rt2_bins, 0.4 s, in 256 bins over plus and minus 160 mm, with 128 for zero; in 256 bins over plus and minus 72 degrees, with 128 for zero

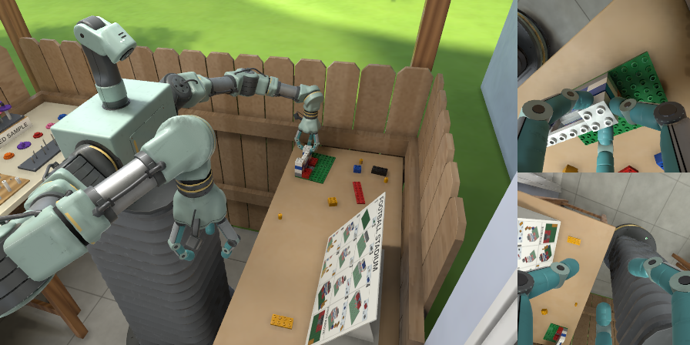R 383 -269 481, 0 0 -100, -98 17 1, 60, tips 0 -38 146, 33 19 147, -33 19 146. L 400 632 84, -2 -9 -100, 13 99 -9, 25, tips 0 15 143, 20 -9 145, -21 -10 145. Base. Camera 633 -645 1014, -27 72 -64, 95 31 -5

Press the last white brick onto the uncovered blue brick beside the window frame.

0 128 127 128 128 128 128 147 128 128 128 128 128 128 128 128 128 128 127 122 128 128 128 238 128 128 128 128 128 128 128 128 128 128 128 128
